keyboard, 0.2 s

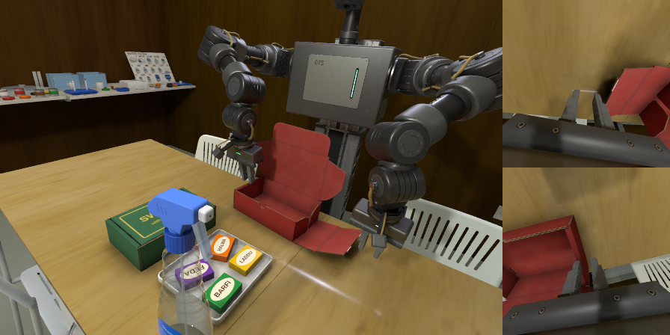R 16 376 739, 17 97 19, -75 1 66, 18. L 312 412 480, 12 96 24, -75 -7 66, 25. Base. Camera 457, 3 42 91, 100 -7 0

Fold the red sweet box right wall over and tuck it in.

L> f1
